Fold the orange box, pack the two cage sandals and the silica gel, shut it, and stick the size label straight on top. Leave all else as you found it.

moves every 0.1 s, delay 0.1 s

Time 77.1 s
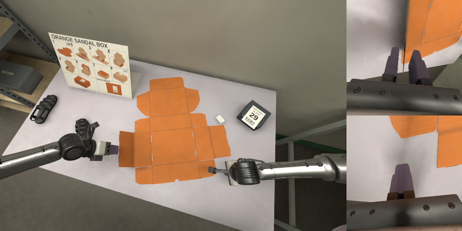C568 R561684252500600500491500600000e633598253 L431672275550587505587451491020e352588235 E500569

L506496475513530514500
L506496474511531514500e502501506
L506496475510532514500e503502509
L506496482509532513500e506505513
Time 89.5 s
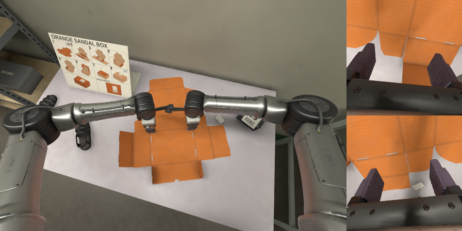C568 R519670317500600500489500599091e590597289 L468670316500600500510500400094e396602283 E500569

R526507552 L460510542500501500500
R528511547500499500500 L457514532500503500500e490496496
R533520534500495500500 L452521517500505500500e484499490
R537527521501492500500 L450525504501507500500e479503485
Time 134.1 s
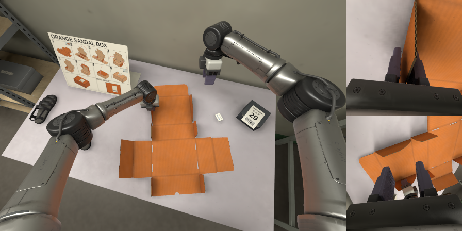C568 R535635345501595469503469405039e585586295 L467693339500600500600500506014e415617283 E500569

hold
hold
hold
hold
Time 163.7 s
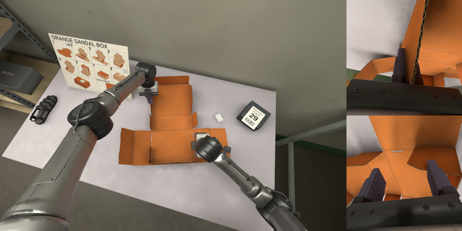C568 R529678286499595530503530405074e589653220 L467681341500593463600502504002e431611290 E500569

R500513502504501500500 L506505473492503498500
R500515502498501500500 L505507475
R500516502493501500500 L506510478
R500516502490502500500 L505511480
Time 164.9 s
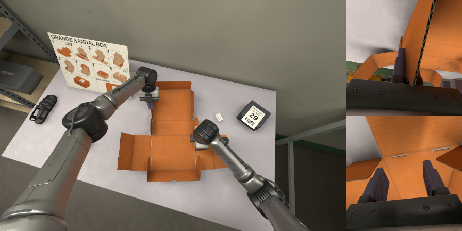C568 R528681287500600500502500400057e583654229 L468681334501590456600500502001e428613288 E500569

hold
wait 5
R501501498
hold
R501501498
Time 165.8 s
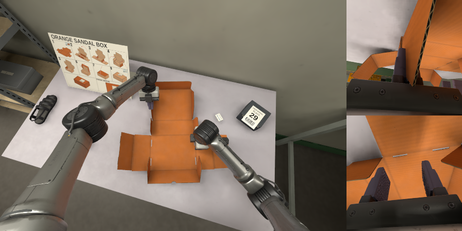C568 R529682287500600500502500400057e583654229 L468681334501590456600500502001e428613288 E500569

hold
hold
R500490499500500500512 L500507501503500500500
R499479499500499500536 L500508506506500500500
R497474498500494500500 L500511513511500500500
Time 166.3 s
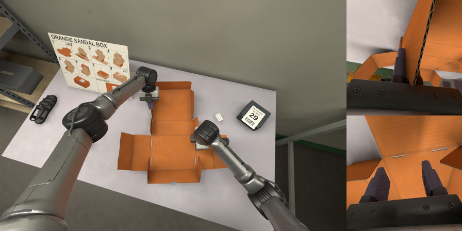C568 R529679287500600501502501400057e583654230 L468682335501590457600500502002e429613288 E500569

R493476497499487500500e507491520 L500512520516500500500
R488484497499479500500e518483531 L500513525519500500500
R486493497500472500500e524477538 L500512527521500501500
R485499495500469500500e523474540 L500512526520500501500
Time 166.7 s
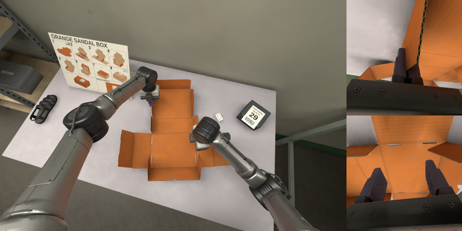C568 R525670286500600500525500403078e589648242 L468686343501597476600500502001e429614288 E500569

R484500494499468500500e518471541 L499512523519500500500
R484500494499468500500e510475536 L499510519515500500500
R484500495499468501500e501483526 L499507513511500500523
R484500494499468501500 L499505506
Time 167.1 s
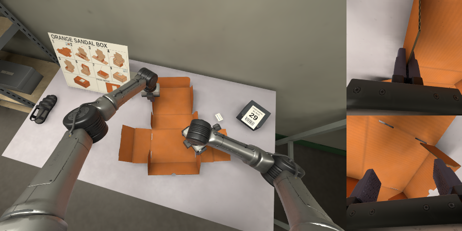C568 R518670284501600500567500425093e593638256 L468689352500600496600500502002e428614288 E500569

R483499494499469500500 L499502502
R483499495500469500500 L499490501
R483499495500469501500 L500475500
R484501495500470501500 L499462500501503500500
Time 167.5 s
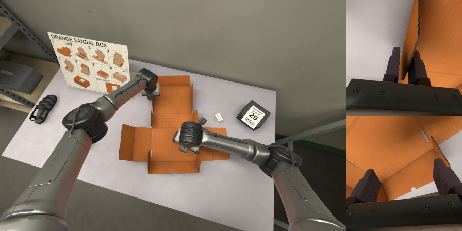C568 R512670282500600500591500458093e590636261 L468688353500600500600500501022e427614288 E500569

R485504496500472500500 L500457497501508500500
R489517497500479500500e493497507 L500469492500518500500e480484503
R493531498500488500500e496503499 L500487488499528501475e484490501
R498543498500495500500e497509492 L500499485499535501500e487496499
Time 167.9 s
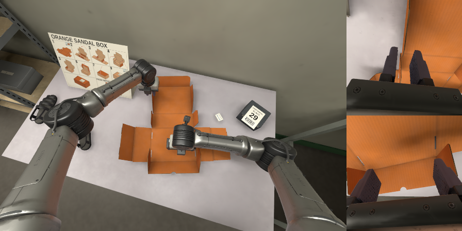C568 R505675280500600500600500499093e586634265 L468672351500600501598500483024e416607289 E500569

R500547498e497511488 L500502484500537500500e487498497
R500542499 L499502485500537500500e488497497
R500534500 L499502485499537500500
R500523500 L500502485499538500500
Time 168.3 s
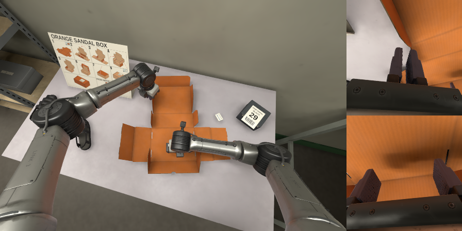C568 R505693279500600500600500501093e584638261 L468672344500600501575501434001e411606288 E500569

R500515500 L500502484500538500500
R500511500 L500502484500537500500
R500512500 L500502485500536500500
R500513500 L500502488500530500500
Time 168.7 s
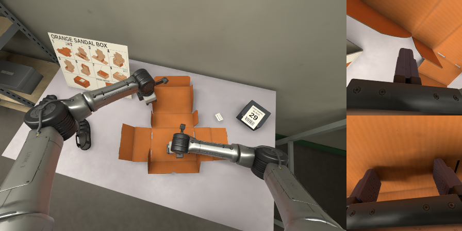C568 R505700279500600500600500501093e583640259 L468673337500600501528501404000e406605287 E500569

R500513500 L499502492500522500500e496495501
R500514500 L499500496500511500500
hold
L499500499
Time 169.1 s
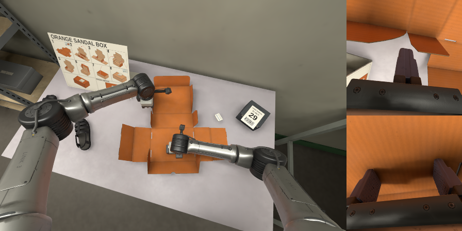C568 R505701280500600500600500501093e582640259 L468674334500600501502501400000e405604287 E500569

hold
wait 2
L498499500
L497498500
hold
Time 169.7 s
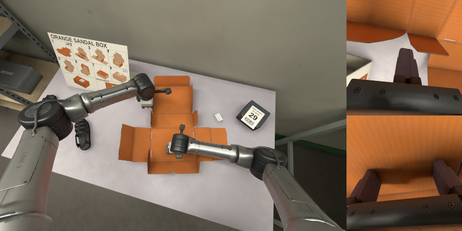C568 R505701280500600500600500501093e582640259 L468674334500600501502501400000e405604287 E500569

hold
hold
L498505500500501500500
L498511501
L499520501
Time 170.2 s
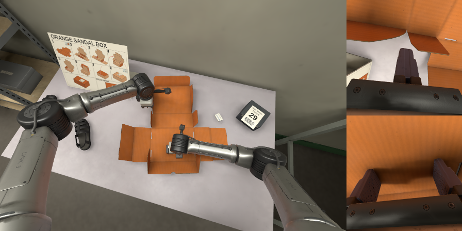C568 R505701280500600500600500501093e582640259 L468675334500600501501501400000e405605287 E500569

L499525501
L499527499
L498523498
L498513493
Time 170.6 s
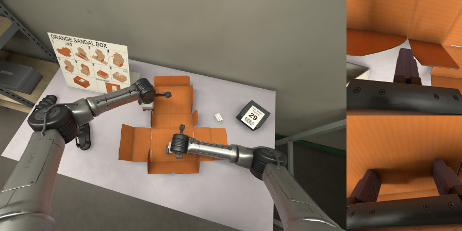C568 R505701280500600500600500501093e582640259 L468684335500600501501501400000e408609286 E500569

L499500489503500500500
L499490487507500501500
L499486483509500501500
L499484478511500500500
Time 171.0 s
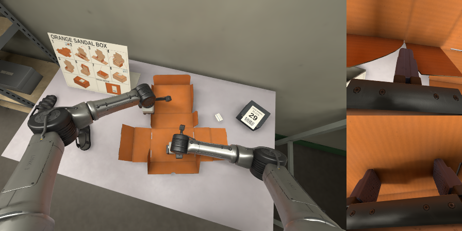C568 R505701279500600500600500501093e582640259 L468684331500600508501508400000e403609283 E500569

L498484474513500500500
L498486470514500500500
L499490468515500500500e481500489
L499494466515500501500e485505488
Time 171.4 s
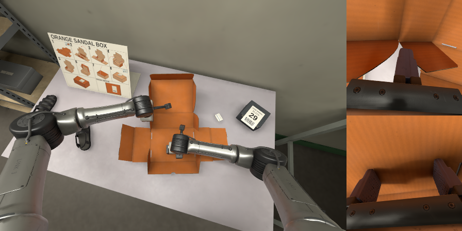C568 R505701279500600500600500501093e582640259 L468677320500596529501529404000e394608279 E500569

L499498466515500501500e489511486
L500502466515500500500
L500506468514500500500
L499509471511500500500
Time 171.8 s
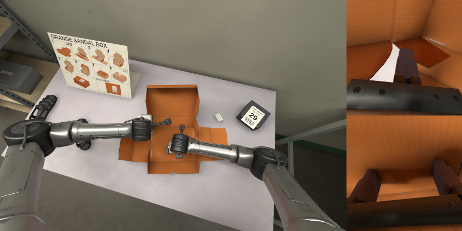C568 R505701279500600500600500501093e582640259 L468675307499586550501550414000e390614273 E500569

L499511476509500500500
L499512484507500500500
L499512491505500500500
L498512497
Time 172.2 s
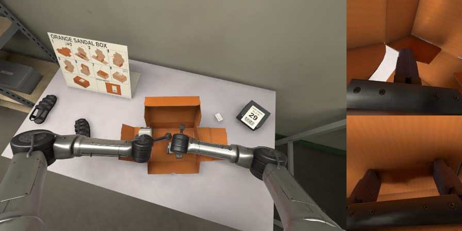C568 R505701280500600500600500501093e582640259 L468679299500579561501561421000e390619268 E500569

L498511500
L498511501
hold
hold
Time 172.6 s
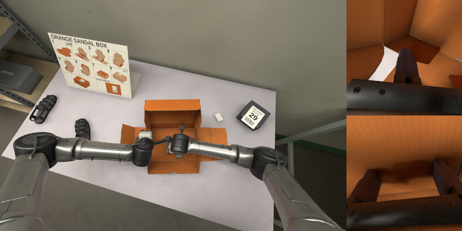C568 R505701280500600500600500501093e582640259 L469680298500578563501563422000e390620267 E500569

R500506500 L497511500
R500497500500500500460 L496512499
R500480500500500500460
R500462501501500501460e507489510
R501451505507500501500e509485514
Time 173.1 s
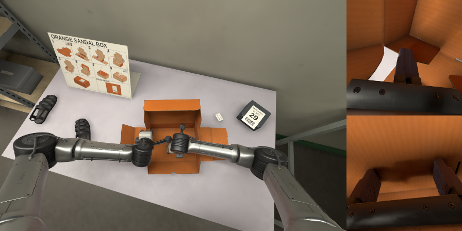C568 R505695280500600500600500501093e584638261 L468680298500577563502563423000e390620267 E500569

R501447511515500500460e507485515
R500445518525500500460e505485515 L496512499
R500447525533500500460e503484516
R500455535535501500460e501484516
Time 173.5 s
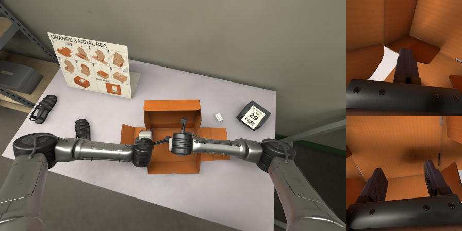C568 R505675285499598522600501501061e587633266 L468680298501577563502563423000e390620267 E500569

R500463544533501500460e500484516
R500473547528500500460e500485514
R500483544522500500465e501488511
R500494536e500491508
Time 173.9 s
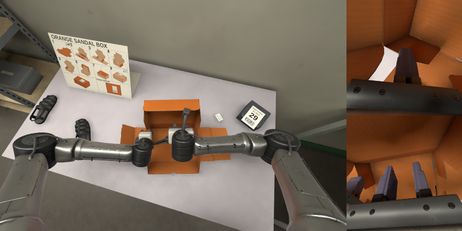C568 R505658304499575566600500501021e587626273 L468680298501577563502563423000e390620267 E500569

R499502529501500500500e499492508
R499506525487500500500
R500507524475500500500
R500509525469500500500
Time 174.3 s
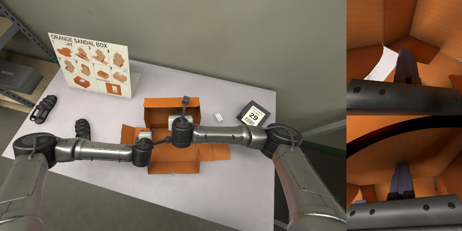C568 R505659317500579561600500500000e585622278 L468680298501577563502563423000e390620267 E500569

R499513526468500500500
R499517527468500500500
R499521527470500500500
R500527527477500500500
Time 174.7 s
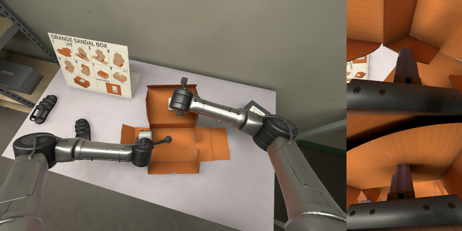C568 R505665329500598519600500501000e576618284 L468680298501578563502563422000e390620267 E500569

R500532524485500500500
R500536519493500500500e474501503
R500537514e479504500
R500534507
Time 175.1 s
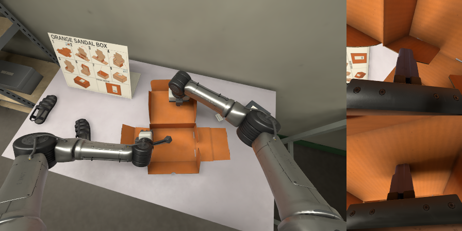C568 R504678339500600499600500501000e564618285 L468680298501578563502563422000e390620267 E500569

R500528502
R500520499
R500514497
R500508497 L496512499496500502500
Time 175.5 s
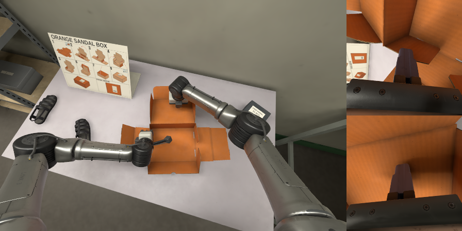C568 R505688340500600499600500501000e560621284 L468680298501578563502563422000e390620267 E500569

L496512499492500502500
L496513499490499501500
L496513499489499501500e501495506
L496513500489500502500
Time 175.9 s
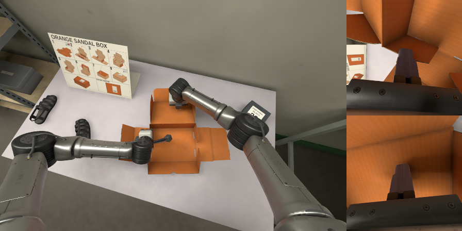C568 R505690340500600500600500501000e560621283 L468680298501583556502556417000e390618269 E500569

L496513500489500502500
L496513500491499501500
L496513499492499501500
hold
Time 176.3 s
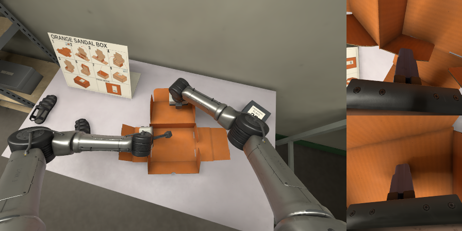C568 R505690340500600500600500501000e560621284 L468680298501590544501544410000e390615271 E500569

hold
hold
hold
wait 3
R500493500
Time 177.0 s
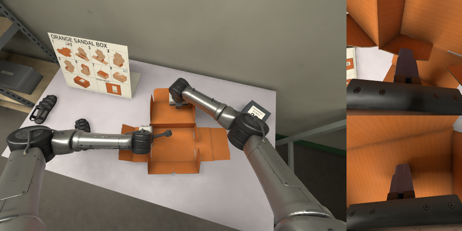C568 R505690340500600500600500501000e560621284 L468680298501591542501542409000e390615271 E500569

R500483501
R500470498
R500462491
R501458481503500500500e529490502
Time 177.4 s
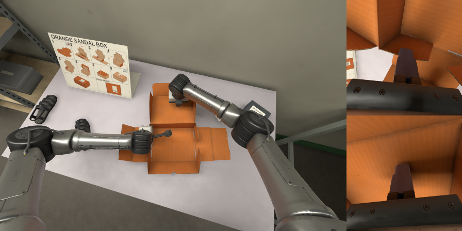C568 R504678339500600500600500501000e565618285 L468680298501591542501542409000e390615271 E500569

R501459473507500500540e533492499
R503468469506500500500
R504478466504500500500
R505480459503500500500
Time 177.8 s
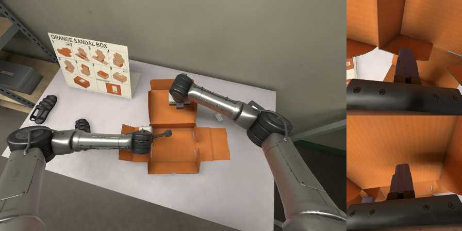C568 R506664327500600509600500501000e578617284 L468680298501591542501542409000e390615271 E500569

R506478451503501500540
R508483446504507501540
R511491443503515502540e522513482
R513498442502522503540e520518477
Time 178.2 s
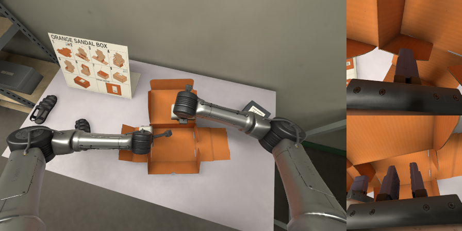C568 R508657308499599515600502494026e585619279 L468680298501591542501542409000e390615271 E500569

R514503445502526504540e517523472
R515507454503530506534e515524468
R516509463505534507500e515524466
R516510470505535507500e514522465
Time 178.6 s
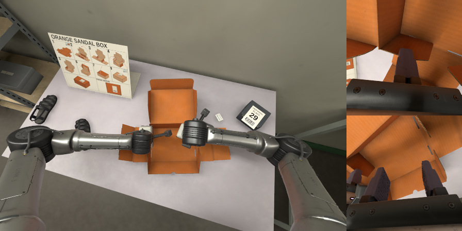C568 R515658285499598521586512450067e595630264 L468680298501591542501542409000e390615271 E500569

R516511472505535508500e513521463
R516510474506535509500e514519461
R517510474506534510500e514517459
R517510479505534511500e514514459
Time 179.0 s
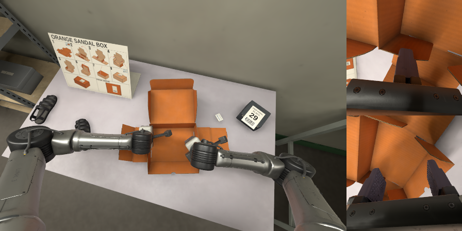C568 R522662274499595530547527416074e601638248 L468680298501591542501542409000e390615271 E500569

R516510483505533511500e513511460
R514508480505528510500e510511458
R510506475504522508500e505513453
R506504482502512504500e500509467
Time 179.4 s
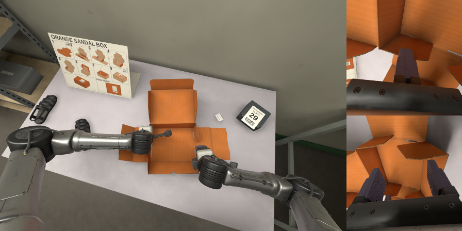C568 R528665266499593537504537407074e605643229 L468680298501591542501542409000e390615271 E500569

hold
R500500500 L497512500498500501500
R500500499500500500500
hold
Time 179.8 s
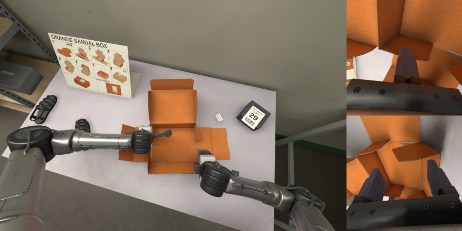C568 R529666264499593537501537407074e605644226 L468680298501591542501542409000e390615271 E500569

R500501501
R500503509e496503498
R500507516e493506494
R500511508499500500500e492508486
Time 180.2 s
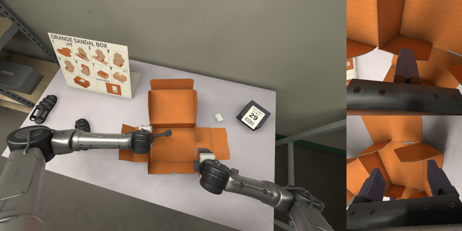C568 R529667268499593537501537407074e604646225 L468680298501591542501542409000e390615271 E500569

R500513497e494507480
R500513495499500500500e497504485
R500510501e499501495
R501508508e499500502
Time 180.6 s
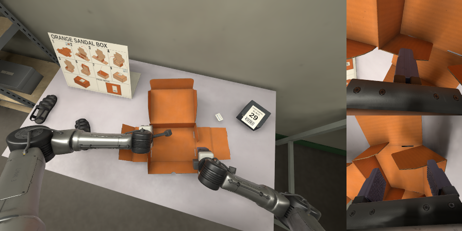C568 R529672268499593536500536407074e602647219 L468680298501591542501542409000e390615271 E500569

R500507512
R500503515
R500500519
R499502522
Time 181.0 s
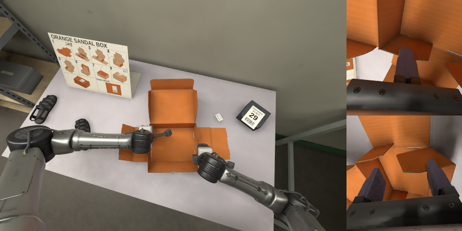C568 R529674273499593536501536407073e601648221 L468680298501591542501542409000e390615271 E500569

R499504523
R499506522e497498514
R500507519
R500508514
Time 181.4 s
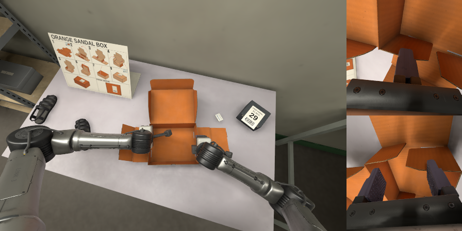C568 R529675284499593536500536407073e599647228 L468680298501591542501542409000e390615271 E500569

R500508509499499500500
R500509505493499500500
R500510502487500499500
R500510499484500499500
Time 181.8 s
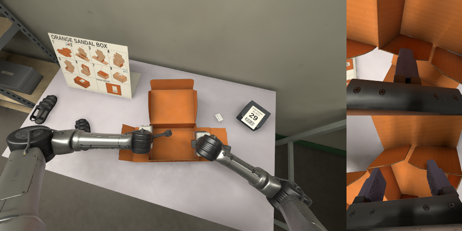C568 R529677288499596529501529404073e598647230 L468680298501591542501542409000e390615271 E500569

R500510499484500500500e493500513
R500510499484500500500e496497517
R499509499485500500500e495497516
R497507498491500499500
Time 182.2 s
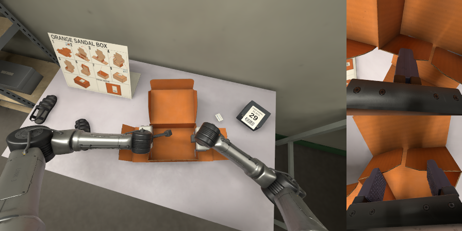C568 R529680288499600502501502400073e594647239 L468680298501591542501542409000e390615271 E500569

R494504498
R492504498
R491504498
R493505498
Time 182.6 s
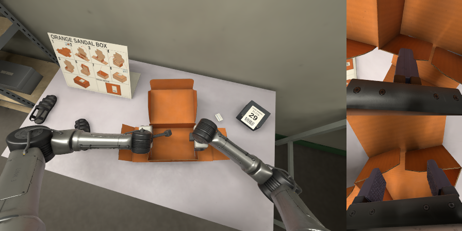C568 R527680288501600500500500400074e591647240 L468680298501591542501542409000e390615271 E500569

R494505498500499501484
R495505498
hold
hold
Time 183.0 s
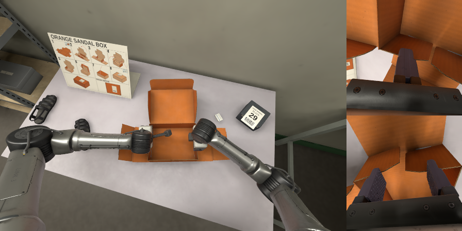C568 R526681288501600499501499400064e591647240 L468680298501591542501542409000e390615271 E500569

hold
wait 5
R499505499 L497511499
R500505498 L497508499
L497501499
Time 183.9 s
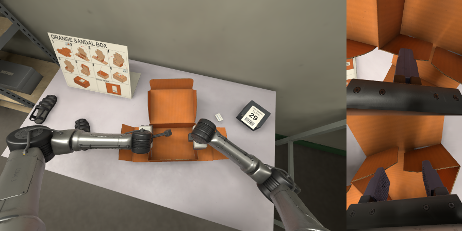C568 R526681288500600499502499400059e591647240 L468680298501591542501542409000e390615271 E500569

L496493499499499501536
L495481498499498500500
L493472497498494498500
R500504499 L484472493494484494500
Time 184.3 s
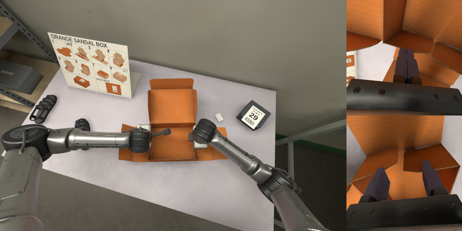C568 R526681288500600499502499400058e591647240 L466673298500592540505540408008e387612272 E500569

R500503499500499500500 L474476489490473490500e473487485
R499503499500496500500 L467480487488467489500
R498503499501493500500 L466482487488465490500
R498503499501491500500 L465485486487464490500
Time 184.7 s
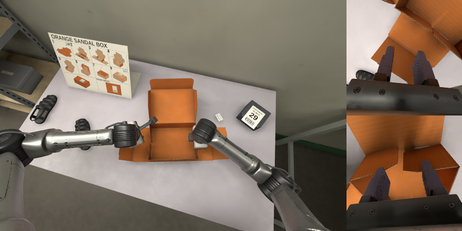C568 R526681288499600499507499400057e592647241 L454663293500597524551521416036e375607263 E500569

R498504499500491500500 L463489487488464489500
R499504499500494500500 L460498490489465485500
R500505499 L457507493490467481500
L455511494489467480500
